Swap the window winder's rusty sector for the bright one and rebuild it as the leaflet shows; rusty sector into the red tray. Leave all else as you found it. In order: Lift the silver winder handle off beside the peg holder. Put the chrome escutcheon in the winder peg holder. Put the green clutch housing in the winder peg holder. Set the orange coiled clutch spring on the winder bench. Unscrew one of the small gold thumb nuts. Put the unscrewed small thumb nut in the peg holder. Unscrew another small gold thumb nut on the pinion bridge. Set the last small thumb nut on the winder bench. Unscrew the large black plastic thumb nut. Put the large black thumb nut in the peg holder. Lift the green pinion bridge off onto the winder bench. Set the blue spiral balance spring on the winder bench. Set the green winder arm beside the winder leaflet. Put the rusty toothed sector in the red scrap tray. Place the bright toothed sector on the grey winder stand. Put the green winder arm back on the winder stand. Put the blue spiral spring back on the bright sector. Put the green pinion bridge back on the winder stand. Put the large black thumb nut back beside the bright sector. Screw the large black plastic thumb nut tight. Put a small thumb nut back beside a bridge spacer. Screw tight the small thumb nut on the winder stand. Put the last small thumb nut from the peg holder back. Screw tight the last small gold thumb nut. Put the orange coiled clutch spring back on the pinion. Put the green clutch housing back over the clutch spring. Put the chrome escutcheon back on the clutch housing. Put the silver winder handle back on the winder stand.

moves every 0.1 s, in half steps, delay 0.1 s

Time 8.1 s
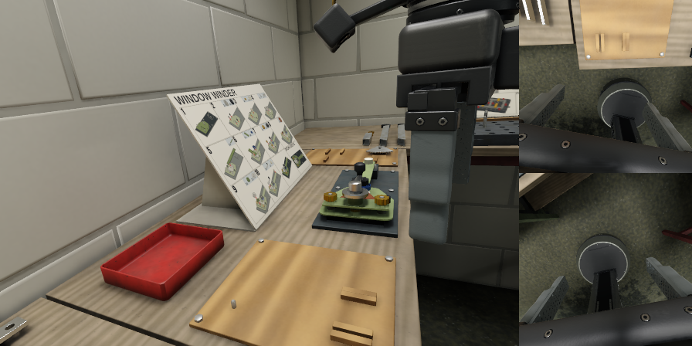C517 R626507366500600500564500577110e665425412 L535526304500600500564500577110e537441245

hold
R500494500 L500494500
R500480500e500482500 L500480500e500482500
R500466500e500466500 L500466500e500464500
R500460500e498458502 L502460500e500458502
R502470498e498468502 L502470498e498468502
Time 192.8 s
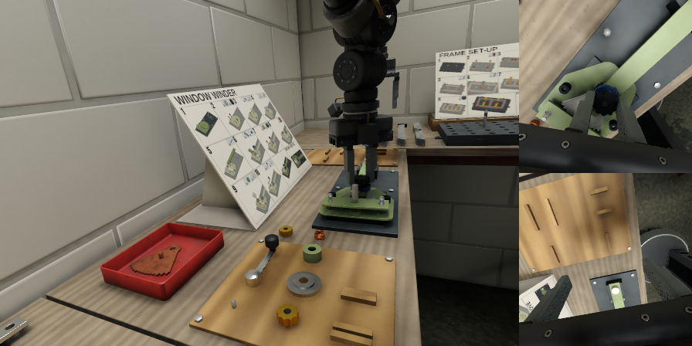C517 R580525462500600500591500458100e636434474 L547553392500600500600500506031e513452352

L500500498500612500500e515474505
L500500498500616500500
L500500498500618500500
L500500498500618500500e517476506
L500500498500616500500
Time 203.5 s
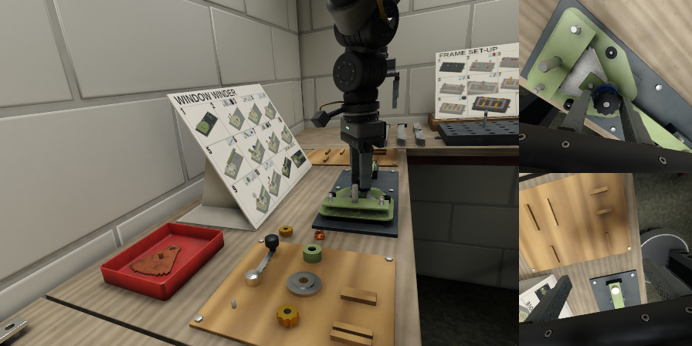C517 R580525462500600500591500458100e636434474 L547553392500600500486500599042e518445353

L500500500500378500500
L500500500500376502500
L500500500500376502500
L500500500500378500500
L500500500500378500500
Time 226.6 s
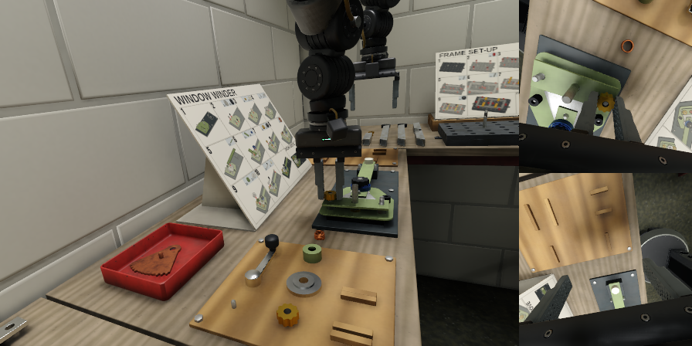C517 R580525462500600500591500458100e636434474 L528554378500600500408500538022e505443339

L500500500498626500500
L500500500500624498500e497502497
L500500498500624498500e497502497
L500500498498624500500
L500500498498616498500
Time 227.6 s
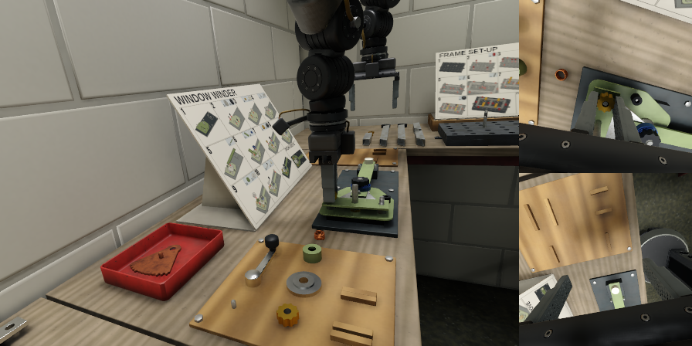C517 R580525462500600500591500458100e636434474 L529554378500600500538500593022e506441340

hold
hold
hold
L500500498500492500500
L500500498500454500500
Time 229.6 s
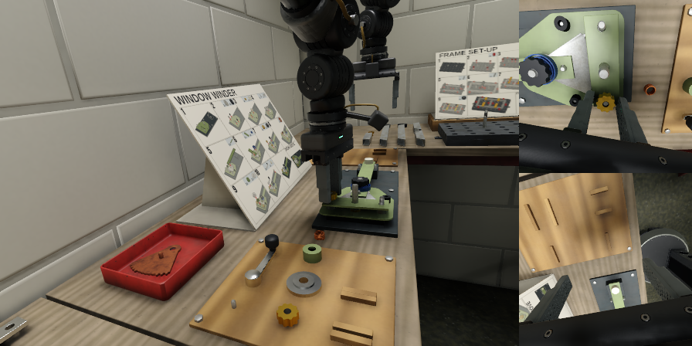C517 R580525462500600500591500458100e636434474 L529554378500600500444500417032e498455335

L500500500500384502500
L500500500500382502500
L500500500500382500500e497514497
L498500500500384500500e498494498
L500500498500382500500
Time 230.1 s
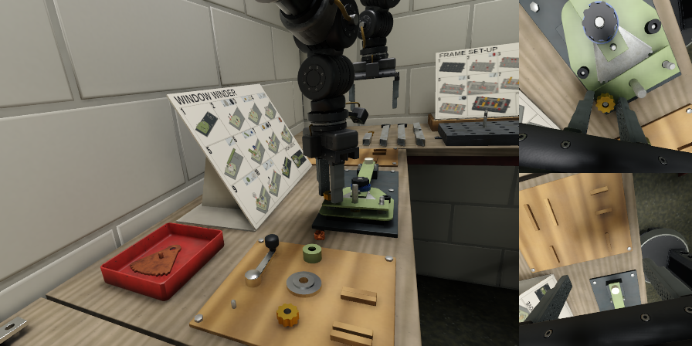C517 R580525462500600500591500458100e636434474 L528554378500600500543500410032e497460334

L502498498500382500500e500504500
L502500500500384500500e500494500
L500500500500390500500e503490503
L500500500500428500500
L500500500500472500500
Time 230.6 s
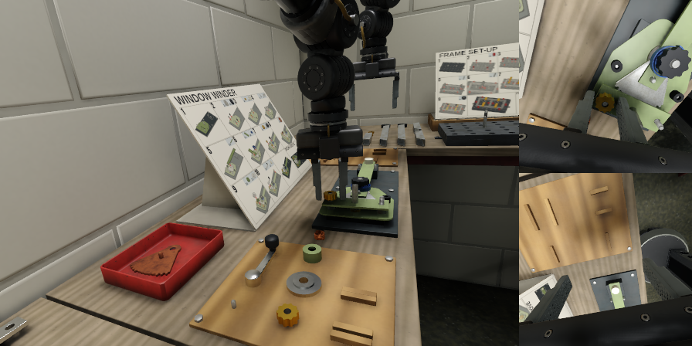C517 R580525462500600500591500458100e636434474 L529554378500600500599500487032e497459334

hold
hold
hold
L500498500500500500468
hold
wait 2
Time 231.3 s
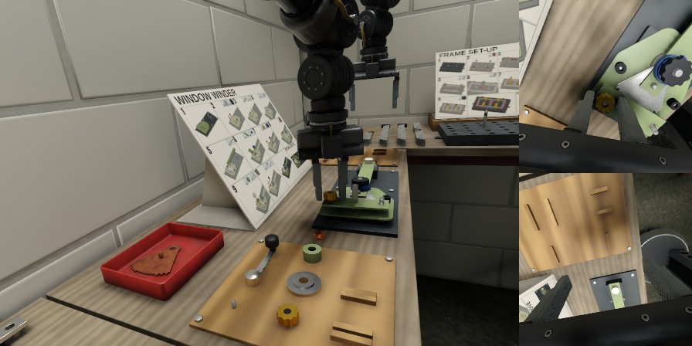C517 R580525462500600500591500458100e636434474 L529554378500600500600500493032e497459334

hold
hold
L500500498500526500500
L500500498500570500500
L500500498500604500500e507482506
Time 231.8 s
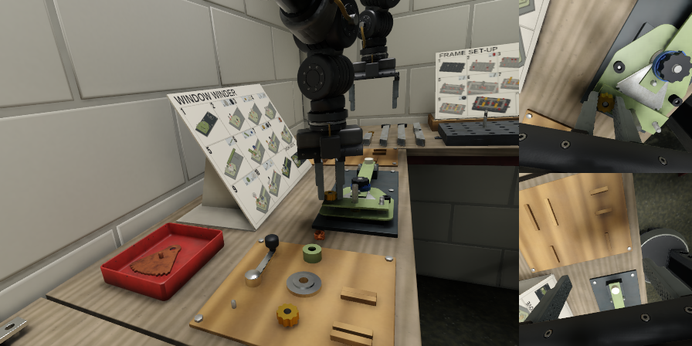C517 R580525462500600500591500458100e636434474 L528554378500600500598500480022e497459334

L500500498500614500500
L500500498500618500500
L500500498500618500500e509480506
L500500498500618500500
L500500498500618500500
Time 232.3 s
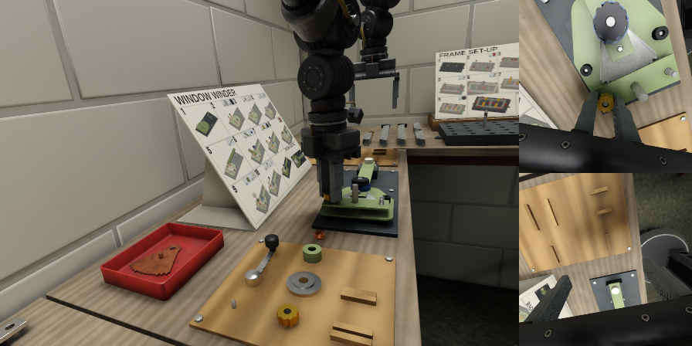C517 R580525462500600500591500458100e636434474 L528554378500600500534500406022e498454335

L500500498498618500500e510480508
L500500500498618500500
L500500500500618500500
L500500500500616500500e511478507
L500500500500618500500
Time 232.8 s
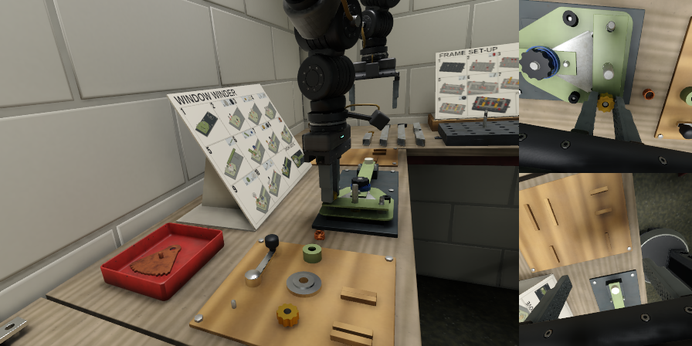C517 R580525462500600500591500458100e636434474 L528554378500600500435500424022e501449336

L500500500500618500500
L500500500500618500500e514480509
L500500500498616500500
L500500500498616500500
L500500500500616500500e502498500
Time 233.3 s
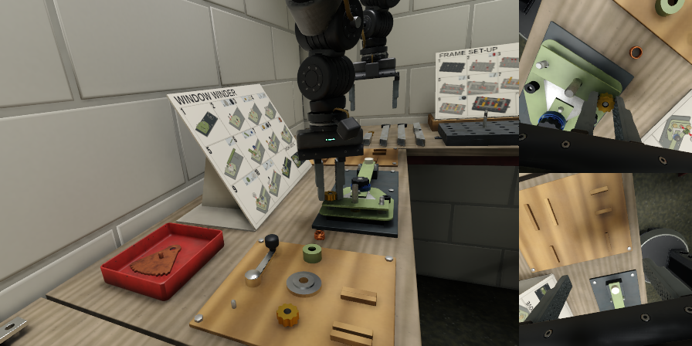C517 R580525462500600500591500458100e636434474 L528554378500600500402500518022e504444339

L500500500500616500500
L500500500500618500500e500502500
L500500500500618500500e498504500
L502500500500618500500
L502500498498618500500
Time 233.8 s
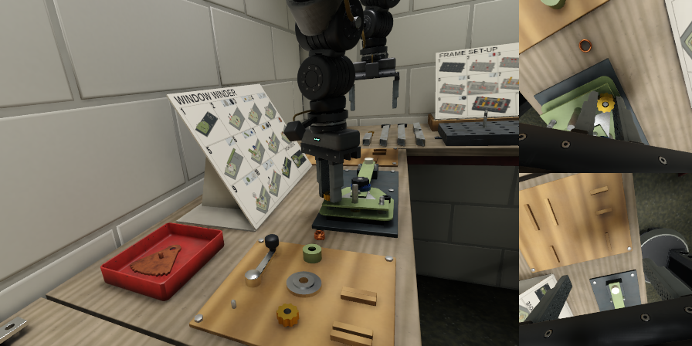C517 R580525462500600500591500458100e636434474 L528554378500600500466500594022e504443339

L502500498498618500500
L502500498498592500500
L500500498498548500500
hold
hold
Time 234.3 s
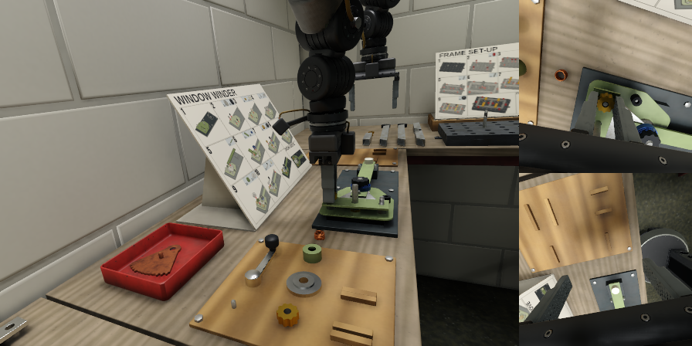C517 R580525462500600500591500458100e636434474 L528554378500600500538500592022e506441340

hold
L500500498498500500510
hold
hold
L500500500
L500500500500472500500
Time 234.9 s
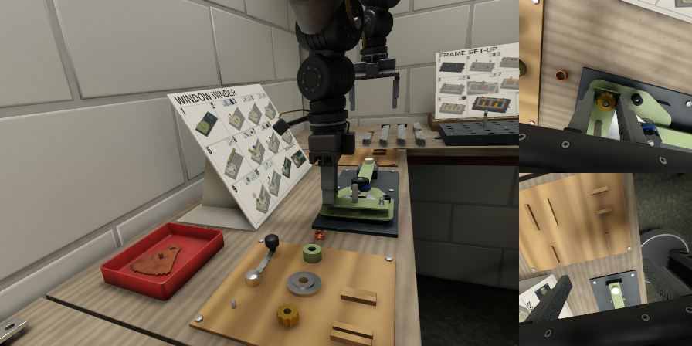C517 R580525462500600500591500458100e636434474 L528554378500600500539500592032e506441340

L500500500500426500500
L500500500500390500500e486514491
L500500500500380500500
L502500500500378500500
L500500500500376502500
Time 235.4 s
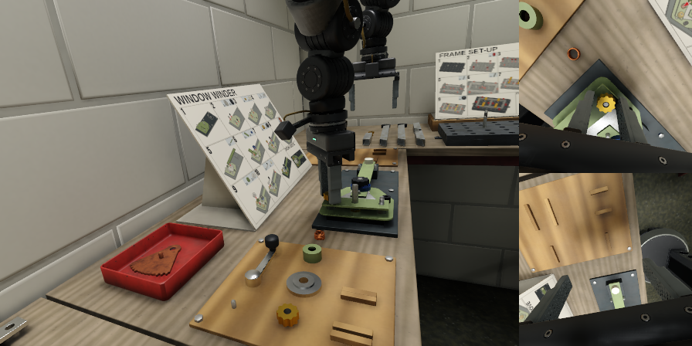C517 R580525462500600500591500458100e636434474 L529554378500600500474500597032e504444339

L500500500500374502500e489518493
L500500500500376502500
L500500500500378500500
L500500500502378500500
L500500500500376500500e491518494
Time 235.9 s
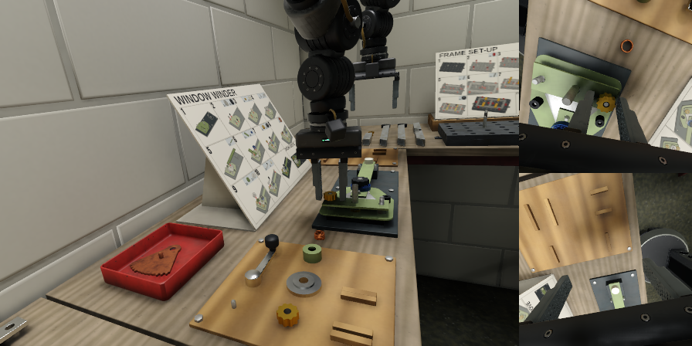C517 R580525462500600500591500458100e636434474 L529554378500600500402500521032e501449337

L500500498500376500500
L500498500500376502500
L500500500500378502500
L500500500500376500500e495518497
L500500500500376500500
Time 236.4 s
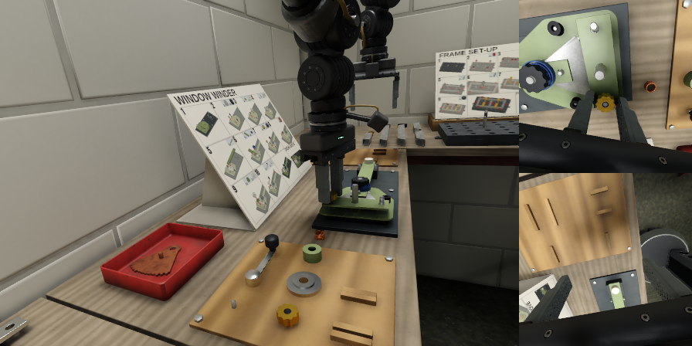C517 R580525462500600500591500458100e636434474 L529554378500600500437500422032e498455335

L500500498500378500500
L500500498500378500500
L500500500500376500500e493518494
L500500500500376500500e502508502
L500500500500402500500e503488503
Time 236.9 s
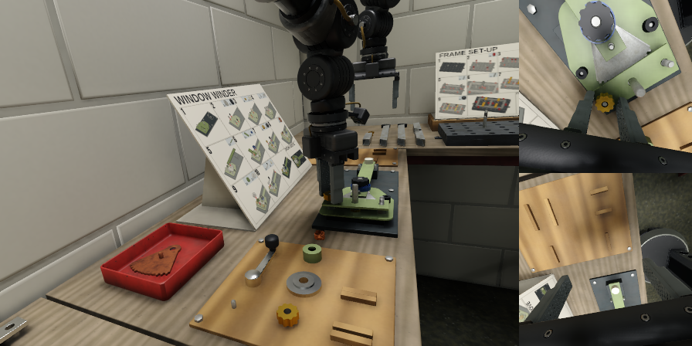C517 R580525462500600500591500458100e636434474 L528554378500600500541500409032e496460333

L502500500500450500500
hold
L500500498
hold
L498500500500500500468
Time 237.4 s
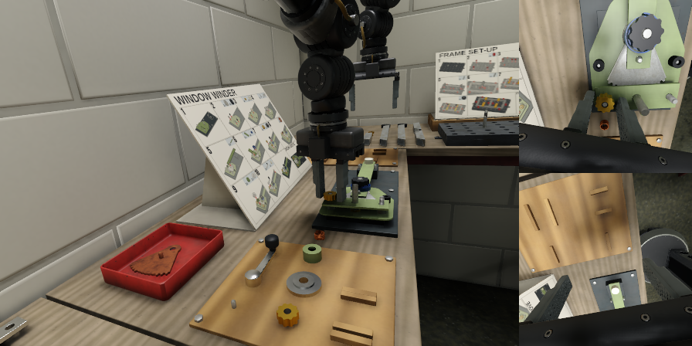C517 R580525462500600500591500458100e636434474 L529554378500600500576500435032e497458334

L500500500
hold
hold
L500500500500508500500
L502500500498548500500
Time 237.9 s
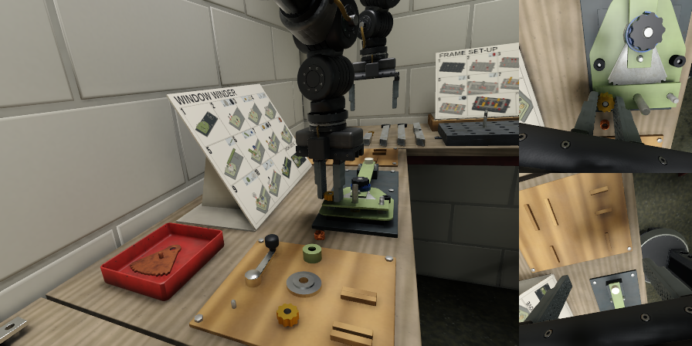C517 R580525462500600500591500458100e636434474 L528554378500600500576500435022e497458334

L502500500500594500500e507482506
L502500498500618500500
L500500498500622500500
L500500498500624500500e509478506
L500500498500624500500
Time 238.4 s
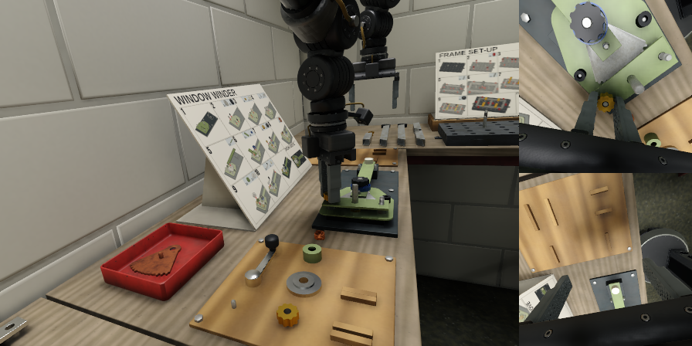C517 R580525462500600500591500458100e636434474 L528554378500600500510500401022e498455335

L500500498500622500500
L500500498500622500500e512478509
L500500498500624500500
L500500498500624500500
L500500498498624500500
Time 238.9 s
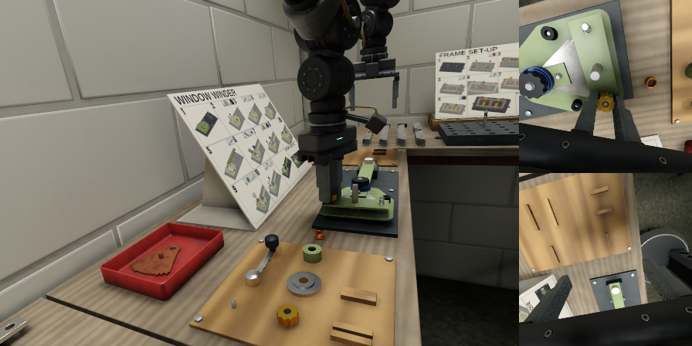C517 R580525462500600500591500458100e636434474 L528554378500600500416500446022e501449337

L500500498498624500500e514478509
L500500498500624500500
L500500498500622500500
L500500498500624500500
L500500498500622500500e503496503
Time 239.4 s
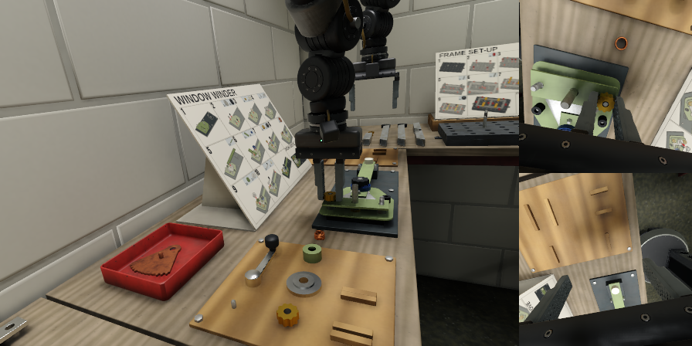C517 R580525462500600500591500458100e636434474 L528554378500600500414500551022e504444338

L500500498500622500500
L500500498500624500500e500500500
L500500498500624500500e498502500
L500500500500616500500
L500500500500576500500
